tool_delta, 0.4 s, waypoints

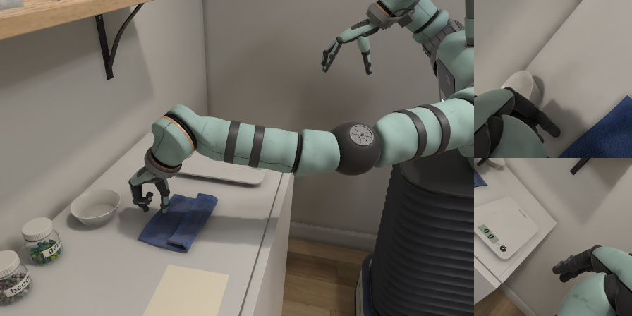R 259 244 838, 0 100 0, -96 0 26, 81, tips 13 -10 103, 18 89 104, 3 90 105. L -167 445 566, 9 100 -4, 95 -10 -31, 16, tips 13 -19 104, 13 -59 105, 5 -37 62. Camera 1270, 0 50 86, 100 0 0

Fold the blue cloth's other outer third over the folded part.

R500501500500500500500 L503502504501500501499t500500500i500500500m500500500
